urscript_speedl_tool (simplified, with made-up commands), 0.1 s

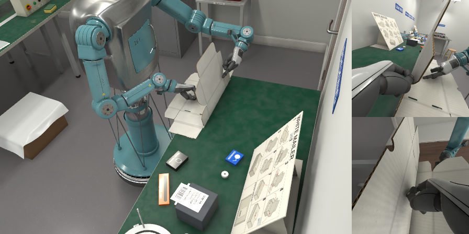R -11 1071 1189, 48 70 -52, 80 -11 59, 0, tips 34 79 93, 21 106 124, 5 40 64. L 133 1000 1349, -75 65 -12, -15 0 99, 0, tips 33 -79 93, 23 -102 125, 5 -40 64. Base. Camera 1880, -7 69 72, 99 10 0

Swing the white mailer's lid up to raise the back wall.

right: speedl(in_tool([0.000, 0.000, 0.000, 0.00, 0.00, 0.00]), a=5)
right: rq_move(255)
right: set_thumb([0.000, 0.000, 0.000])
right: set_index([0.000, 0.000, 0.000])
right: set_middle([0.000, 0.000, 0.000])
left: speedl(in_tool([-0.081, 0.152, -0.095, 0.23, -0.35, -0.21]), a=5)
left: rq_move(255)
left: set_thumb([0.000, 0.000, 0.000])
left: set_index([0.000, 0.000, 0.000])
left: set_middle([0.000, 0.000, 0.000])
set_base([0.000, 0.000, 0.00])
